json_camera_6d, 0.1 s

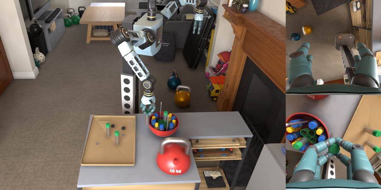R 31 110 1536, -2 83 56, -94 17 -30, 0, tips 19 -2 128, 19 10 130, -19 6 129, -19 -5 129. L 442 -531 1972, -2 83 56, -30 53 -79, 112, tips 19 66 131, 19 -66 131, -19 -66 131, -19 66 131. Base. Camera 1158, 2 -83 -56
{"right": {"position": [0.031, 0.110, 1.536], "rotation": [0.345, 0.529, -0.775, -0.938, 0.174, -0.299], "gripper": 0.000, "thumb": [0.019, -0.002, 0.128], "index": [0.019, 0.010, 0.130], "middle": [-0.019, 0.006, 0.129], "ring": [-0.019, -0.005, 0.129]}, "left": {"position": [0.442, -0.531, 1.972], "rotation": [0.955, 0.181, -0.234, -0.295, 0.531, -0.795], "gripper": 0.112, "thumb": [0.019, 0.066, 0.131], "index": [0.019, -0.066, 0.131], "middle": [-0.019, -0.066, 0.131], "ring": [-0.019, 0.066, 0.131]}, "base": [0.000, 0.000, 0.000]}

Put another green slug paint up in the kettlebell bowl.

{"right": {"position": [0.088, 0.076, 1.570], "rotation": [0.295, 0.535, -0.791, -0.955, 0.152, -0.254], "gripper": 0.000, "thumb": [0.018, 0.008, 0.122], "index": [0.019, 0.003, 0.128], "middle": [-0.019, -0.007, 0.123], "ring": [-0.019, 0.002, 0.126]}, "left": {"position": [0.441, -0.532, 1.972], "rotation": [0.955, 0.181, -0.234, -0.295, 0.529, -0.796], "gripper": 0.112, "thumb": [0.019, 0.066, 0.131], "index": [0.019, -0.066, 0.131], "middle": [-0.019, -0.066, 0.131], "ring": [-0.019, 0.066, 0.131]}, "base": [0.000, 0.000, 0.000]}
